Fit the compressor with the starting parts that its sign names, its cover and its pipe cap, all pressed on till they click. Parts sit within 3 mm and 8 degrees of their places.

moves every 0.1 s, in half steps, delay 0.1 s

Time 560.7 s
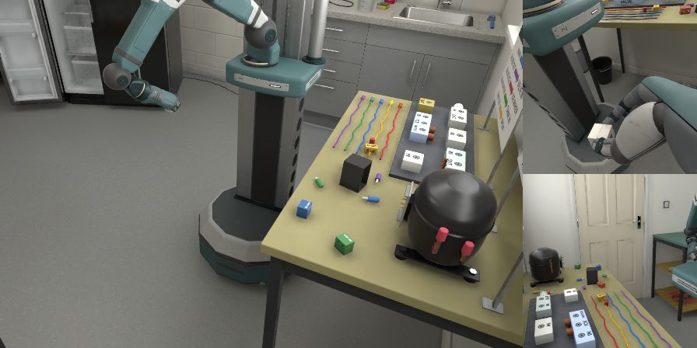C534 R434644556493566575594530482010t515529624i515562625m507545563e455541564

R582490435497504544500
R580490434493506542500
R580492434489508541500
R580492434486512539500
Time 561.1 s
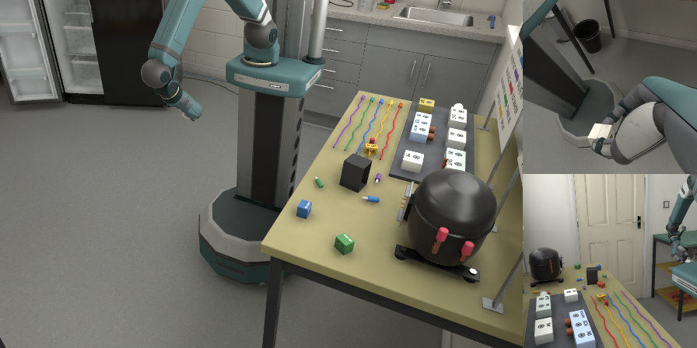C534 R453642541475563573579557478010t515529624i515562625m507545563e473532560

R578490436482514534500
R576488436478516532500
R574488436475518527500
R574490434473520523500
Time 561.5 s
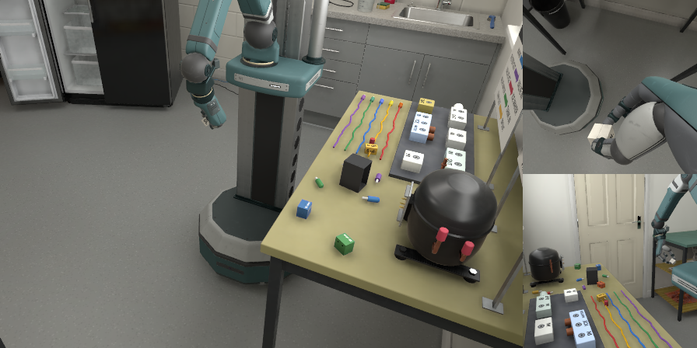C534 R470640526467566567560570461010t515529624i515562625m507545563e488526562

R574490432472522519500
R574488432470526517500
R574488434468528513500
R574488432469530509500
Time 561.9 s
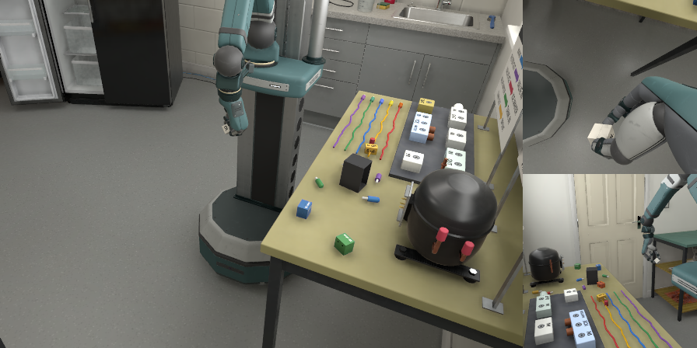C534 R487638512470576558542565437010t515529624i515562625m507545563e497522564

R576488432467530504500
R578488430468532500500
R578486432466534496500
R578488432467534492500
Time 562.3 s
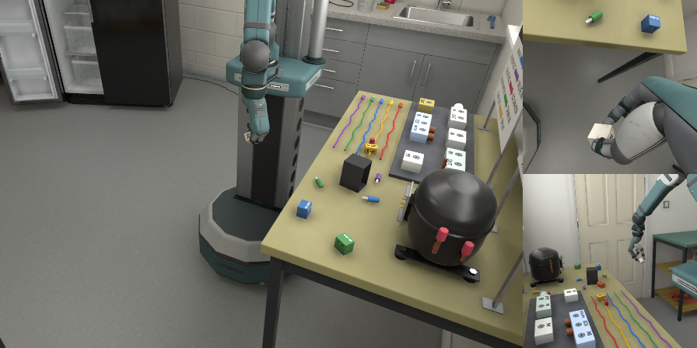C534 R504636497481587545525549416010t515529624i516562625m507545563e504521566

R580488432467534488500
R580488432468534484500
R578490432468534480500
R578490432468534476500
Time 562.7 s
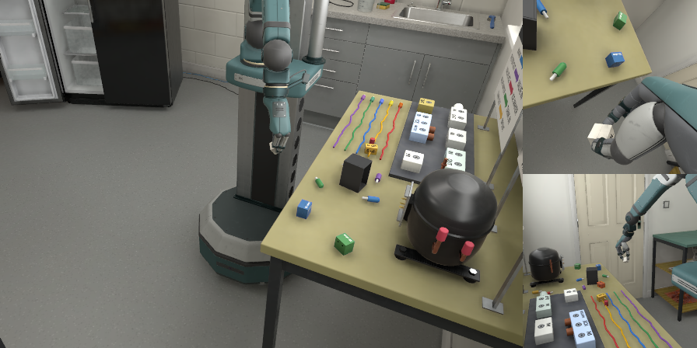C534 R521634482500597526506526404010t515529624i516562625m507545563e509522565

R580490432471534473500
R580492432471534469500
R578494434471532467500
R576492434474530465500
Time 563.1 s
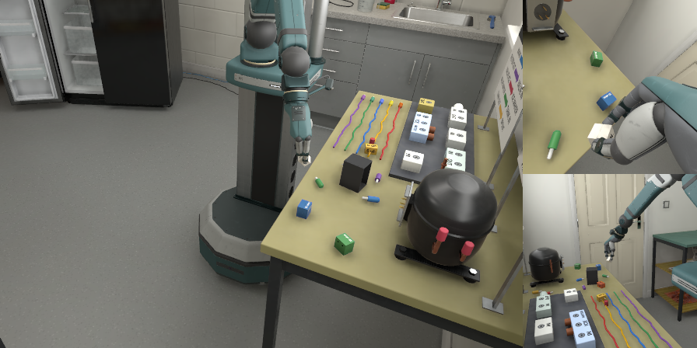C534 R539632467525597503486507401010t515529624i516562625m507545563e513525561

R576492432474530461500
R578496432475528457500
R578498432477526455500
R576498434479522455500
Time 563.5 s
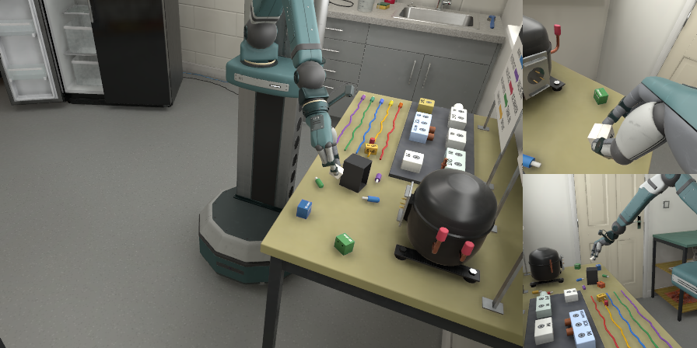C534 R557630452550584480467497406010t515529624i516562625m507545563e519531555

R571498439481520456500
R568498445484514460500
R559500456489508471500
R548502467494504481500
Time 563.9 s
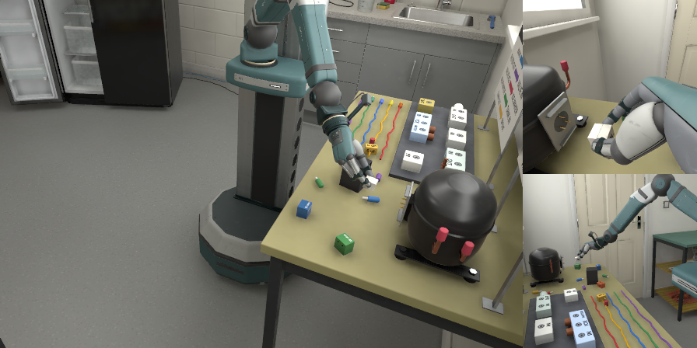C534 R572629440568565466456498410010t515529624i516562625m507545563e525541548

R532500479495502487500
R521500488
R511500495498500498500
hold
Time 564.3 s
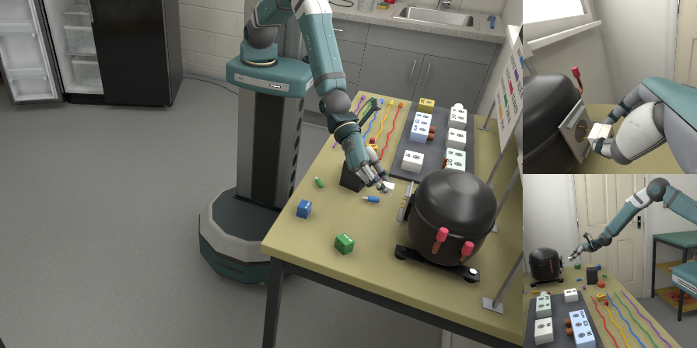C534 R578629437571560464456499410010t515529624i516562625m507545563e528544546

hold
hold
hold
R502500482502502498500
R506500466504504496500
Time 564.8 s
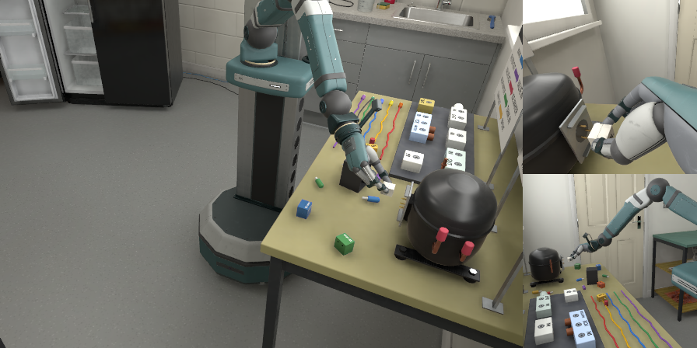C534 R578629435571560464455499410010t515529624i516562625m507545563e528545545

R511500471
R514500485500500498500
R511498493
R509500495
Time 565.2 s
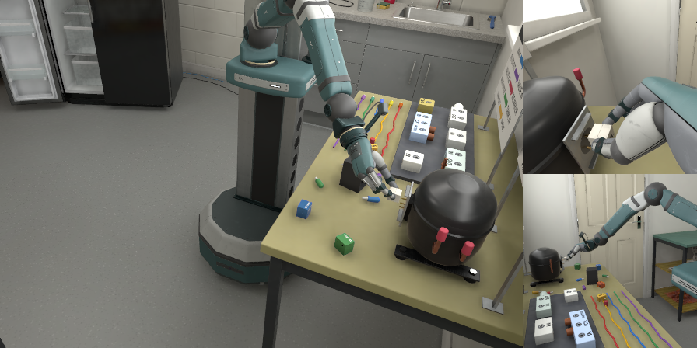C534 R581629431572559464455501411010t515529624i516562625m507545563e529548543

R508500497500498500500
R508498497
R506498497
R504500496
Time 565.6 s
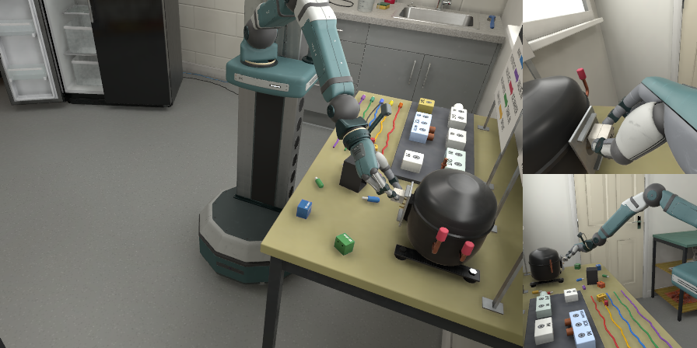C534 R582629430572559465456501410010t515529624i516562625m507545563e530549543

R504500498
hold
hold
hold
R502500498
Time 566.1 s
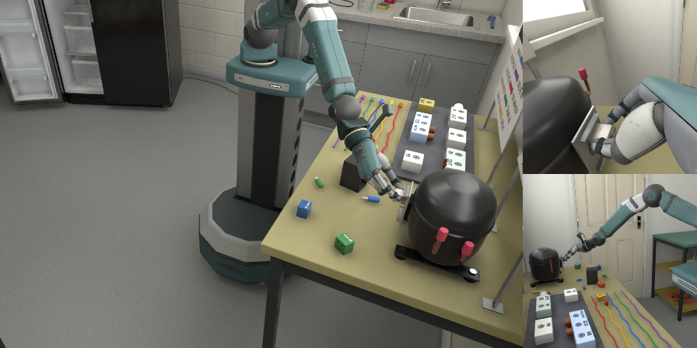C534 R583629430573559465456501410010t515529624i516562625m507545563e530550542

R506500497
R511500495502500498500
R513500493504502496500
R515502492505502494500
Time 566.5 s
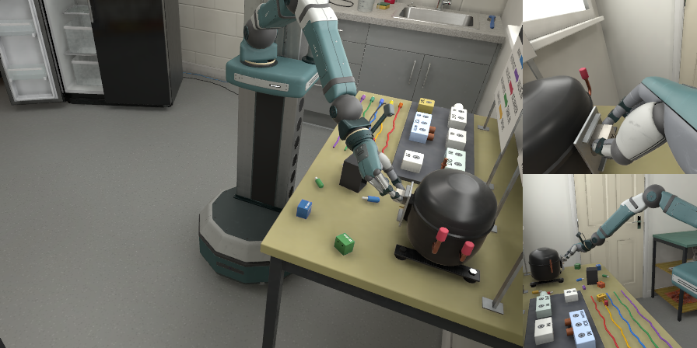C534 R584629430573559466455504411010t513529624i515562625m507545563e530551542

R517502490505502494500
R519502488505502494500t505527490i505474488
R525504489505502494500
R525504489
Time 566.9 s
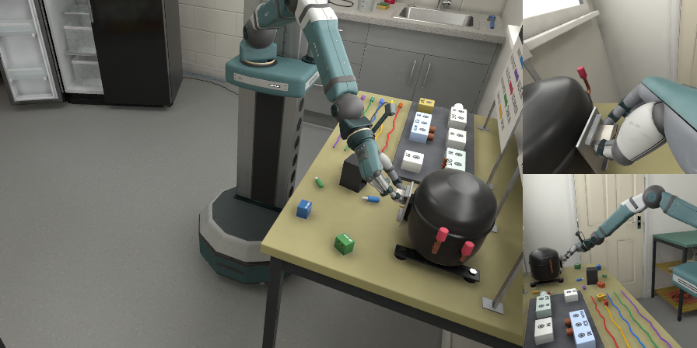C534 R584629429574558466453509412010t511528624i516561625m507545563e531551542

hold
R517504492496498502500
R513502495493496505500
R508502497491496505500
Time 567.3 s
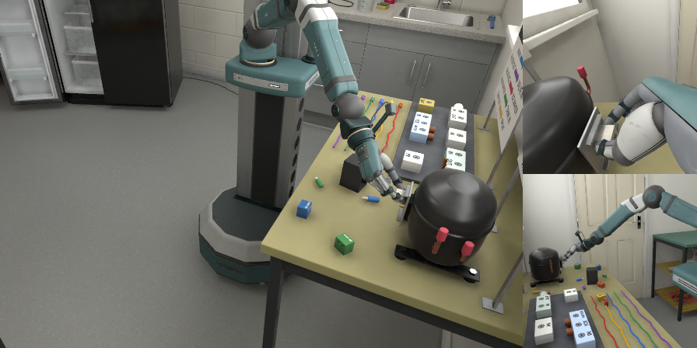C534 R584629429574558466454507411009t511529623i515562625m507545563e531551542

R504502498491496505500
R504502498
R504502496
hold
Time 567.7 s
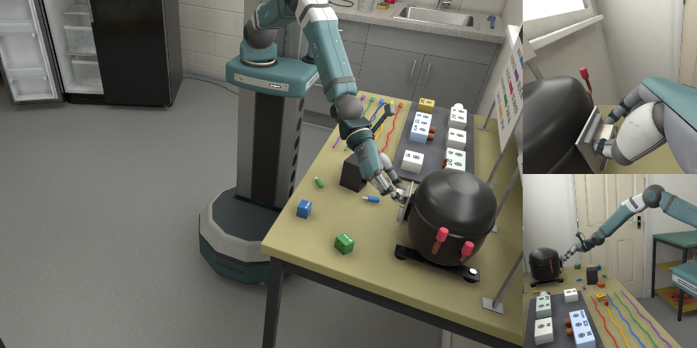C534 R584629430573559466455503411010t513529623i515562625m507545563e530550542

hold
R504502496t502514497i502486496
Rt499500500i500499500
R502502498t500498500i500502500
R504502498t500496500i500504500
Rt501492500i500509500m500500502
R500500500t502492500i500511500m500500504
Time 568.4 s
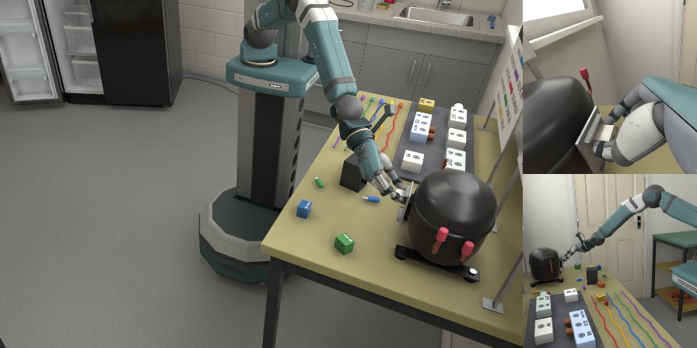C534 R585629429573559466456503410015t512525624i515565625m507545563e531551542

R489496505t502495500i500507500m500500506
R481494510500502500500m500500506
R470494515500504500500m499500506
R464492516500504500500m499499505
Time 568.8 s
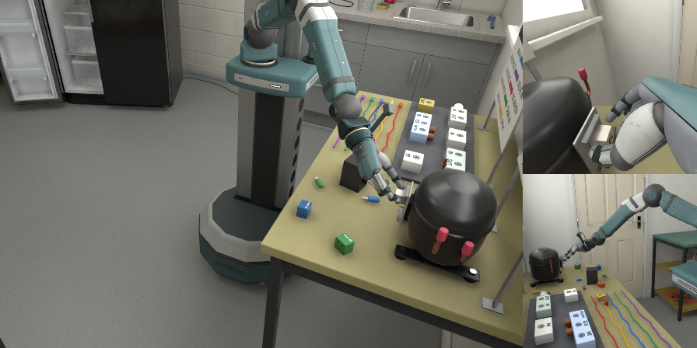C534 R582629431573559465455503411025t514519624i515574625m507545570e529548543

R468492513500504500500
R477494510
R487498505
hold
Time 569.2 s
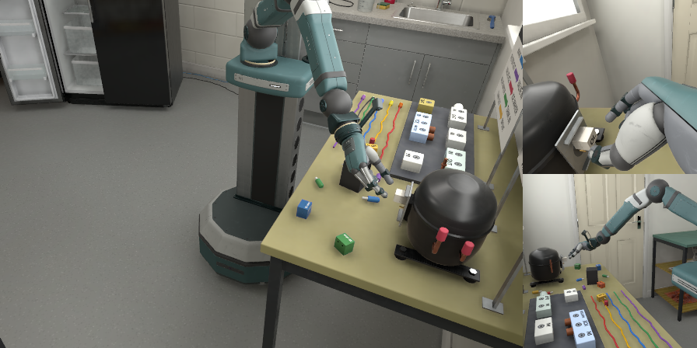C534 R576627433572559463452503412025t514519624i515574625m506543574e527545545

hold
hold
R491500505497494512500t501496500i500505500
R481502510493488523500
R473502511490482535500
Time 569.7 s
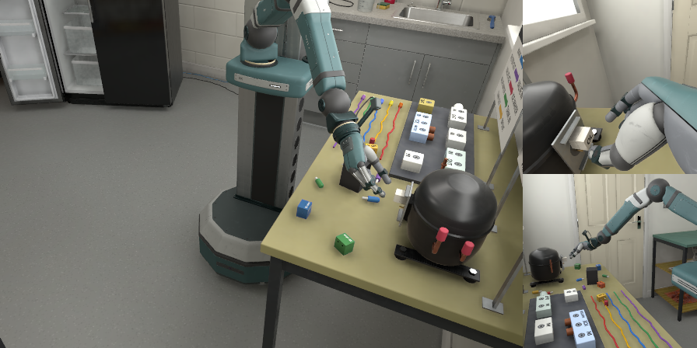C534 R574628434569562464455499411028t515517624i515576625m506544574e526543545

R470502513489478541500i500501500
R472502513487476545500
R472502513487476545500
R472504515489476545500
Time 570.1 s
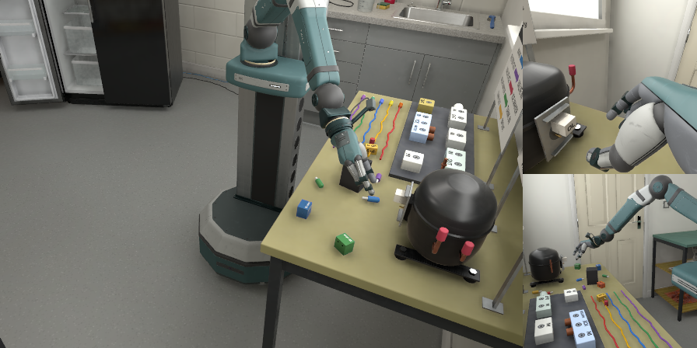C534 R568629437553578467473479406031t515515624i515579625m506544574e524540547

R472502515489474545500
R474504515489474545500
R474504513489474545500
R472504513489474545500
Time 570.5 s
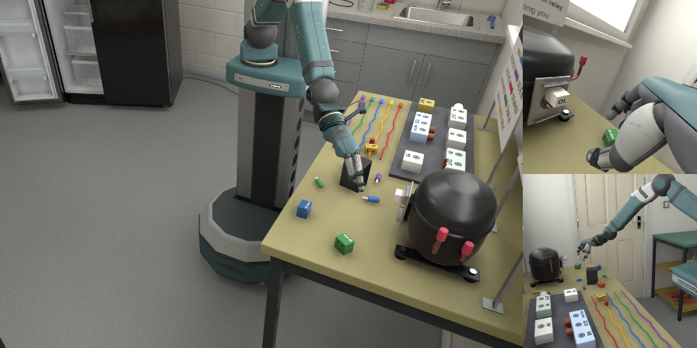C534 R561630440530590468500467406031t515515624i515579625m506544574e522538549

R472506515489474545500
R474506517489474545500
R474508515491474543500
R474508515491474543500
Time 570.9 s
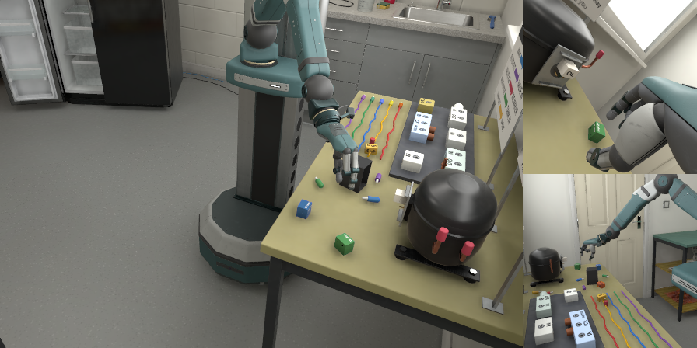C534 R554631443506593464530464412031t515515624i515579625m506544574e520535551

R474510517491472545500
R472508515489472545500
R472510515489472543500
R470512515491472543500
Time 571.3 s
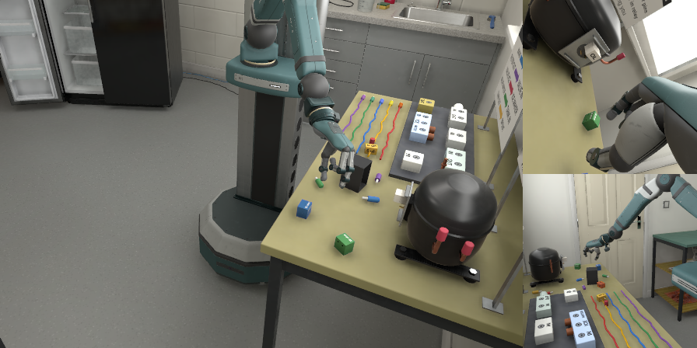C534 R548633446484588456558472423031t515515624i515579625m506544574e519534552

R470514515491472545500
R470516513491472543500
R471520511491474541500
R477528504494480534500
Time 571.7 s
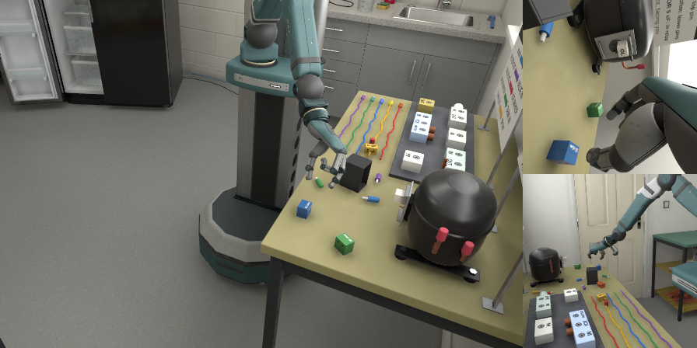C534 R541636449467577445578490439031t515515624i515579625m506544574e518533552

R484532498498488522500
R491520495499494510500
R496506498
hold
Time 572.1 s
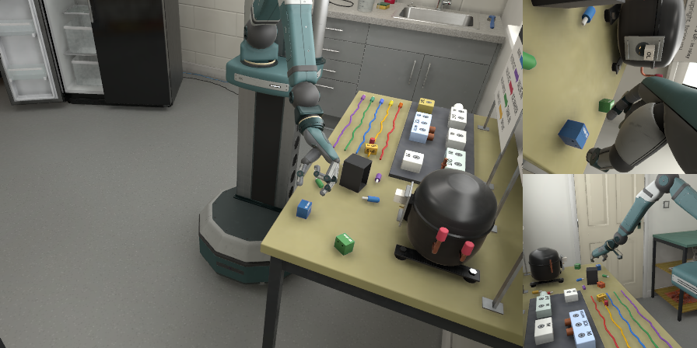C534 R538641448461571441584500445031t515515624i515579625m506544574e518535550

hold
R497520494
R491538487498502500500t500508500i500493500
R488546483t500503500i500497500
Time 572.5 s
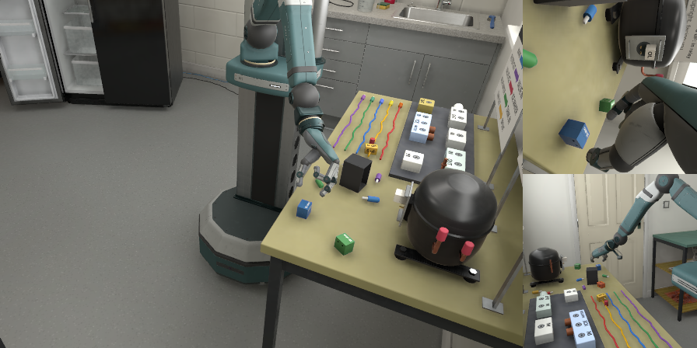C534 R537643447461571441584500445031t515515624i515578625m506544574e519538548

R490542485t501510499i501491499m500500499
R491532491500502500500t500499500i500501500m500500501
R495520493t500498501
hold
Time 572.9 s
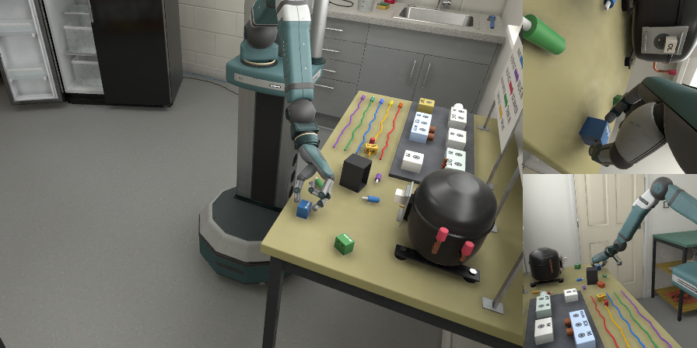C534 R535651444460570441583500444022t516521624i516573625m506543574e519544543

R500504500
Rt500499500
hold
R500498500t500506500i500496500
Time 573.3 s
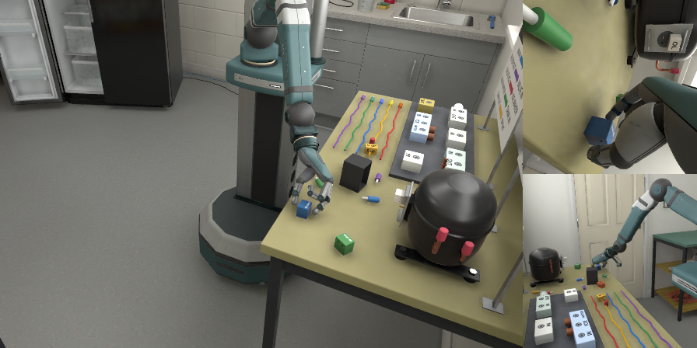C534 R535652444460570441583500444027t515518624i516575625m506544575e519544543

Rt500505500
Rt500505500
Rt500505500i500496500
Ri499496500
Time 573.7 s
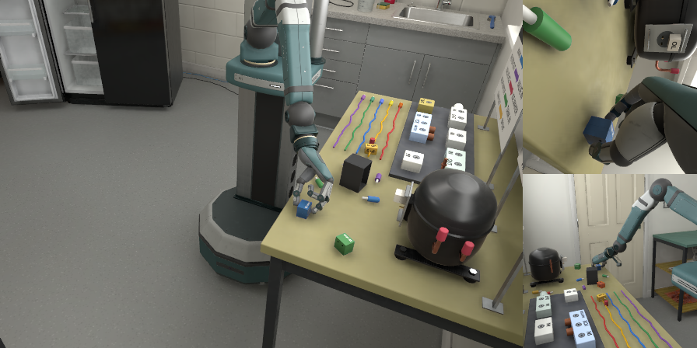C534 R535652444460570441583500444019t515524625i516572625m506544575e519544543

Rt500504500
Rt500505500i500496500
Rt500505500i500496500
Rt500505500i500496500
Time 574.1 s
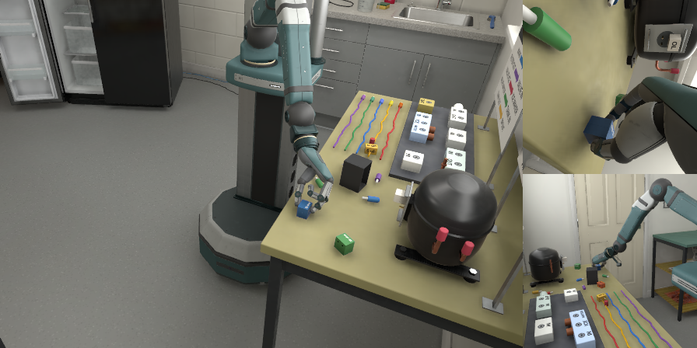C534 R535652444460570441583500444013t515528625i515568625m506543575e519544543

Rt500502499i500497499m500500499
Rt500503499i500496499m500500497
R500498498509506495500t500505499i500494499
R498498498517512488500t500506499m500500497
R498496496524520481500i501495499m500500497
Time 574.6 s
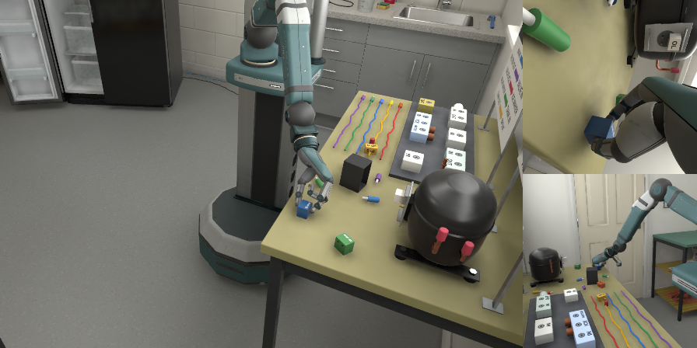C534 R535652444460574445581500442012t515529625i515567625m506544572e518544543

R499496494529526477500
R499498494527530475500
R497498494525532475500
R497498494523534474500
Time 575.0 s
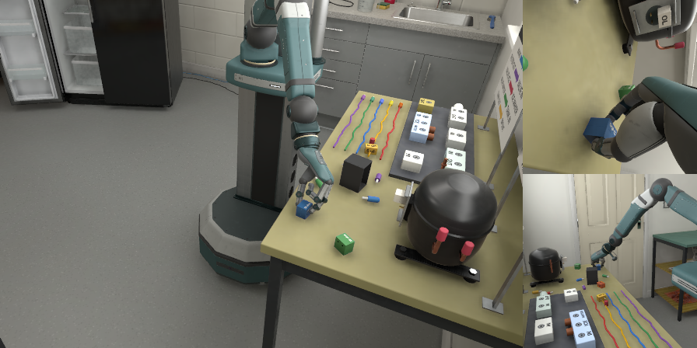C534 R535652444466589468568499427011t515529625i515567625m506544569e517544543

R497498494521536474500
R496500496517538474500
R494500497515538473500
R494500497513538473500
